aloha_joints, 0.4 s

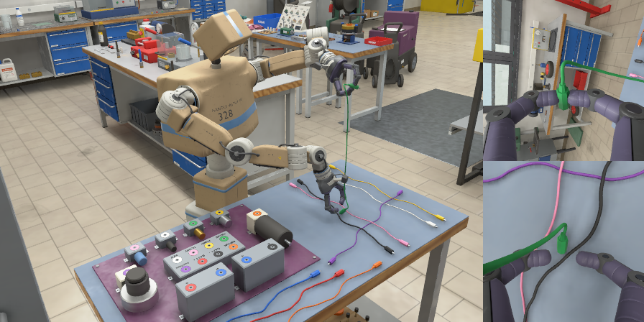R joints 57 -9 -26 41 -39 -63 160, 591 -43 27, 38 19 -90, -3 -98 -22, 26, tips 0 -21 130, 0 21 131. L joints 107 10 -65 75 -59 -29 128, 605 -17 476, 80 -49 -34, -42 -5 -91, 6, tips 0 12 129, 0 -11 130. Torso joints 491. Base. Camera 1101 -1351 906, -53 73 -44, 82 57 -4
[1.875, 0.166, -1.140, 1.313, -1.031, -0.513, 2.233, 0.05, 0.000, 0.012, 0.129, 0.000, -0.011, 0.130, 0.999, -0.156, -0.450, 0.711, -0.685, -1.106, 2.789, 0.21, 0.000, -0.021, 0.130, 0.000, 0.021, 0.131, 0.491, 0.000, 0.000, 0.000]

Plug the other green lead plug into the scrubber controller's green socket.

[1.873, 0.168, -1.140, 1.317, -1.029, -0.515, 2.233, 0.00, 0.000, -0.009, 0.112, 0.000, 0.023, 0.098, 1.080, -0.239, -0.458, 0.414, -0.436, -0.946, 2.567, 0.21, 0.000, -0.022, 0.130, 0.000, 0.022, 0.130, 0.492, 0.000, 0.000, 0.000]
